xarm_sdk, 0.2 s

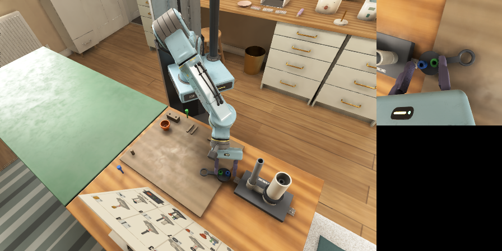R 689 -116 45, 58 -30 -75, -46 -89 -1, 51. Camera 978 -270 701, -62 14 -77, 31 95 -8
arm.set_servo_cartesian([689.0, -115.8, 44.8, -179.6, -41.1, -28.0])
arm.set_gripper_position(607)

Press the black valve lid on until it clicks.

arm.set_servo_cartesian([688.9, -115.7, 45.1, -179.6, -41.1, -28.0])
arm.set_gripper_position(188)
